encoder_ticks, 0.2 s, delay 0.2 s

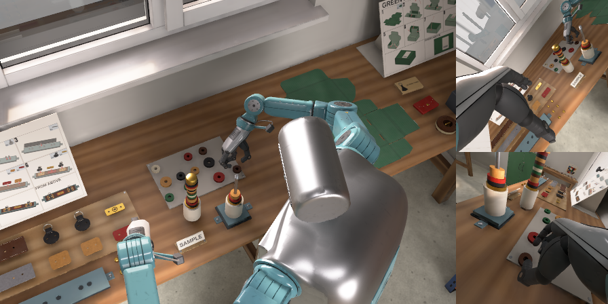R joints 36 52 -39 87 98 -69 -43, 432 -261 32, -31 18 -93, 49 87 1, 22, tips 17 22 106, 16 73 108, 7 44 74. L joints 9 107 20 129 117 -57 -1, 382 271 355, 0 0 -100, -71 70 0, 96, tips 15 12 123, 21 -106 124, 4 -106 125. Torso joints 281. Base. Camera -52 675 1558, 29 -51 -81, -84 -54 4
2461,2638,1606,3036,3162,1258,1557,22,17,22,106,16,73,108,7,44,74,2147,3264,2280,3520,3376,1395,2031,96,15,12,123,21,-106,124,4,-106,125,281,0,0,2048

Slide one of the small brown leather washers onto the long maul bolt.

2444,2612,1599,2988,3150,1276,1514,21,17,22,106,16,73,108,7,44,74,2147,3264,2280,3520,3376,1395,2031,96,15,12,123,21,-106,124,4,-106,125,281,0,0,2048
